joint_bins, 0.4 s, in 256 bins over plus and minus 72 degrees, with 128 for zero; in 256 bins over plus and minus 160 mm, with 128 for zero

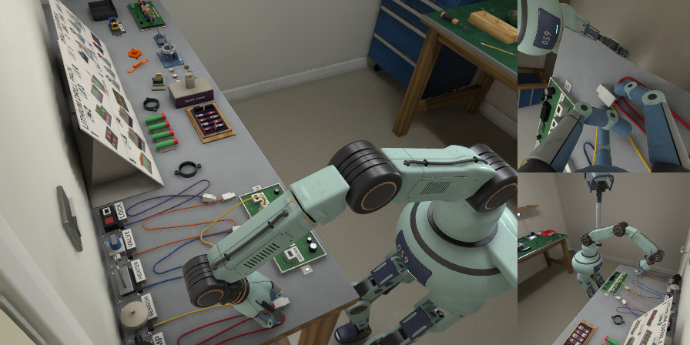R joints -3 54 62 1 95 3, 462 36 23, -65 -1 -76, 76 1 -65, 38, tips 0 28 103, 23 13 147, -23 13 146. Torso joints 261. Base. Camera 672 410 901, -25 -64 -73, -94 33 3

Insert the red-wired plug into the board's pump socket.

128 128 128 128 128 128 42 128 128 128 119 123 128 136 124 129 128 128 128 128
